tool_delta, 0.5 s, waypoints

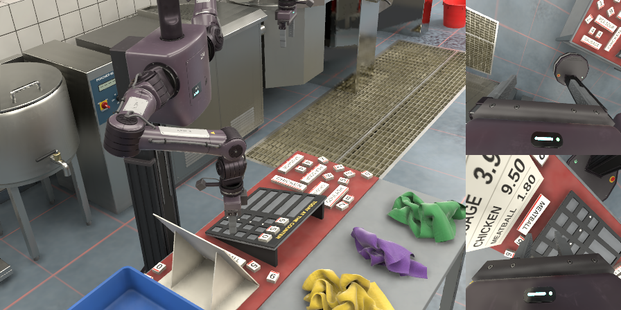R -61 1024 1254, -4 100 3, -7 -3 100, 46. L 170 742 2022, 0 100 0, -35 0 -94, 110. Base. Camera 1145, -3 53 85, 100 6 0

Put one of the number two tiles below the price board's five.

R569518514511496413500 L500500500500500500500 B500500500
